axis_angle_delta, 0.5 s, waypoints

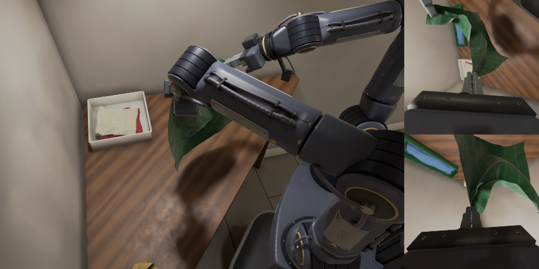R 471 -103 379, 76 7 -65, -6 100 3, 2. L 502 99 394, 40 -42 -82, -43 70 -57, 2. Base. Camera 225 520 889, 28 -55 -78, -87 -50 4

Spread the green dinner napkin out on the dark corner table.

right position: -0.1 0.8 -1.8; rotation: 0.12 0.94 -0.31 1.7; gripper: 0.4
left position: -0.2 0.4 1.7; rotation: 0.64 -0.66 -0.39 19.9; gripper: 0.3
base: 0.0 0.0 0.0
